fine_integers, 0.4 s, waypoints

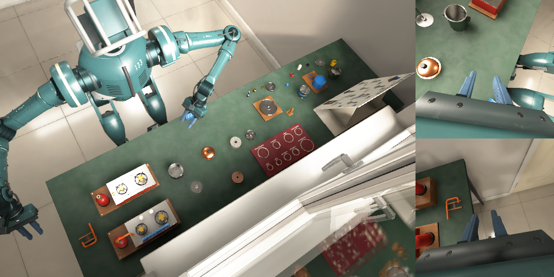R 470 -579 133, 58 -1 -82, -2 -100 -1, 29. L 321 176 95, 16 -55 -82, -96 -27 -1, 39. Base. Camera 826 -143 1299, -29 28 -92, 52 85 9
47023,-57903,13317,-29913,385,-9522,2874,32063,17609,9506,21497,-16306,6849,3851,0,0,0

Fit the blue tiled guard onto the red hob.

47020,-57909,13290,-29923,389,-9515,2875,28268,26819,9441,19328,-18221,6016,3051,6,-14,-3
